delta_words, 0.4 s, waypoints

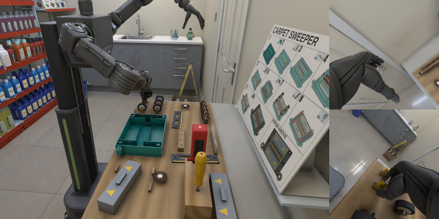R -112 510 1134, 0 100 -1, 9 1 100, 12, tips 12 22 104, 13 56 105, 5 36 62, -8 34 56, -18 33 50. L 154 110 1231, 0 100 0, -100 0 9, 81, tips 13 10 103, 18 -89 104, 3 -90 105, -11 -90 102, -24 -88 86. Base. Camera 548, 1 44 90, 100 -1 0

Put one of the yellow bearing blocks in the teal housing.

R down 2 tipaway 0 close 6t500505500i500497500m500500500r500500500l501500500 L near 1 B500500500
